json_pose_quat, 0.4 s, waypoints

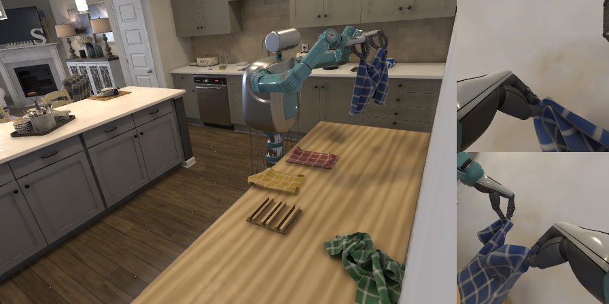R 543 -62 1360, 34 43 -84, 72 45 53, 0, tips 14 38 126, 17 50 125, 4 49 126. L 598 120 1371, 65 -22 -73, -73 11 -68, 0, tips 15 -35 125, 21 -48 125, 4 -50 126. Base. Camera 883 -1659 1616, -56 71 -43, 81 57 -11
{"right": {"position": [0.543, -0.062, 1.360], "rotation": [0.056, 0.442, 0.850, 0.280], "gripper": 0.000, "thumb": [0.014, 0.038, 0.126], "index": [0.017, 0.050, 0.125], "middle": [0.004, 0.049, 0.126]}, "left": {"position": [0.598, 0.120, 1.371], "rotation": [0.192, -0.589, 0.720, -0.313], "gripper": 0.000, "thumb": [0.015, -0.035, 0.125], "index": [0.021, -0.048, 0.125], "middle": [0.004, -0.050, 0.126]}, "base": [0.000, 0.000, 0.000]}

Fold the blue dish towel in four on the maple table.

{"right": {"position": [0.549, -0.058, 1.411], "rotation": [0.179, 0.391, 0.876, 0.217], "thumb": [0.018, 0.064, 0.115], "index": [0.020, 0.035, 0.119], "middle": [0.005, 0.039, 0.122]}, "left": {"position": [0.594, 0.111, 1.317], "rotation": [0.147, -0.610, 0.698, -0.345], "thumb": [0.017, -0.059, 0.117], "index": [0.019, -0.035, 0.119], "middle": [0.005, -0.043, 0.122]}}
